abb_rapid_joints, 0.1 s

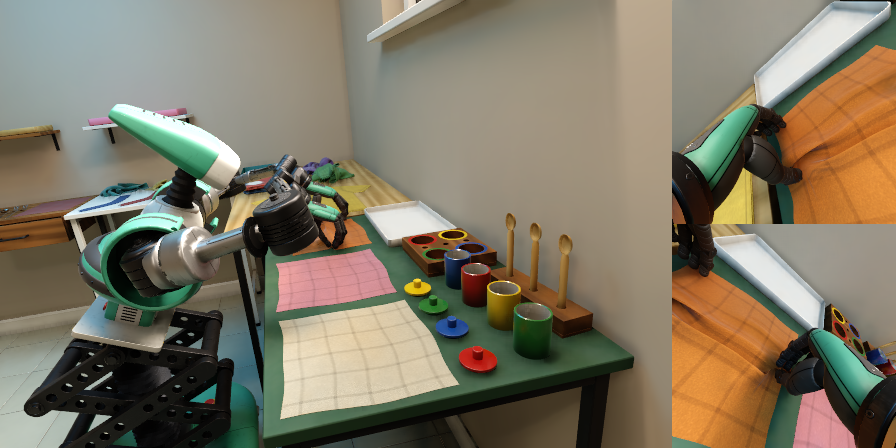R joints 133 26 -90 119 66 -93 95, 530 17 794, 6 0 -100, 100 -4 6, 4, tips 15 40 123, 21 58 125, 4 59 125, -12 54 122, -28 56 109. L joints 118 72 -75 129 66 -77 56, 569 212 798, 8 0 -100, -100 5 -8, 72, tips 15 -3 125, 21 -91 126, 4 -91 126, -12 -91 122, -27 -92 108. Torso joints 30. Base. Camera 376 -1005 1189, 16 94 -31, 97 -20 -11
T_ROB_R: MoveAbsJ [133.3,26.2,-89.8,119.4,65.8,-92.8,94.7], vmax, fine, tool0;
T_ROB_R: g_MoveTo 3.5;
T_ROB_R: Set_thumb [15.3,40.0,122.8];
T_ROB_R: Set_index [20.9,58.0,124.9];
T_ROB_R: Set_middle [4.1,59.0,125.2];
T_ROB_R: Set_ring [-12.5,53.7,121.8];
T_ROB_R: Set_little [-28.0,56.0,109.1];
T_ROB_L: MoveAbsJ [118.1,72.0,-75.3,129.3,65.7,-77.5,55.6], vmax, fine, tool0;
T_ROB_L: g_MoveTo 72.1;
T_ROB_L: Set_thumb [14.9,-3.4,124.6];
T_ROB_L: Set_index [20.8,-90.5,125.6];
T_ROB_L: Set_middle [3.6,-90.6,125.6];
T_ROB_L: Set_ring [-12.4,-90.8,121.7];
T_ROB_L: Set_little [-27.4,-92.5,108.0];
Set_torso [30.2];
Set_base [0.0,0.0,0.0];

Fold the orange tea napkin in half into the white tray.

T_ROB_R: MoveAbsJ [133.2,26.3,-89.9,119.4,65.9,-92.7,94.7], vmax, fine, tool0;
T_ROB_R: g_MoveTo 6.5;
T_ROB_R: Set_thumb [14.8,37.5,123.6];
T_ROB_R: Set_index [20.9,57.3,124.9];
T_ROB_R: Set_middle [4.1,59.1,125.4];
T_ROB_R: Set_ring [-12.5,54.3,121.8];
T_ROB_R: Set_little [-27.9,56.4,109.1];
T_ROB_L: MoveAbsJ [117.8,72.3,-75.4,129.7,64.8,-76.9,56.0], vmax, fine, tool0;
T_ROB_L: g_MoveTo 56.3;
T_ROB_L: Set_thumb [15.9,-7.6,124.6];
T_ROB_L: Set_index [20.7,-90.3,125.5];
T_ROB_L: Set_middle [3.6,-89.6,125.6];
T_ROB_L: Set_ring [-12.4,-86.8,121.7];
T_ROB_L: Set_little [-27.4,-89.5,109.0];
